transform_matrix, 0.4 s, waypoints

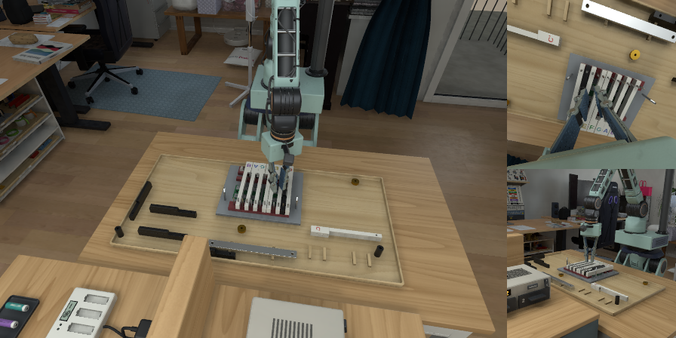R 479 36 107, -1 -1 -100, 52 -86 0, 16. Base. Camera 1150 57 779, -73 -10 -68, -14 99 0
matrix: 0.857 0.515 -0.006 0.479 0.515 -0.857 -0.006 0.036 -0.008 0.002 -1.000 0.107; gripper: 0.016
base: 0.000 0.000 0.000

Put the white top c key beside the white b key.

matrix: 0.454 0.891 0.005 0.526 0.891 -0.454 -0.004 0.153 -0.001 0.007 -1.000 0.107
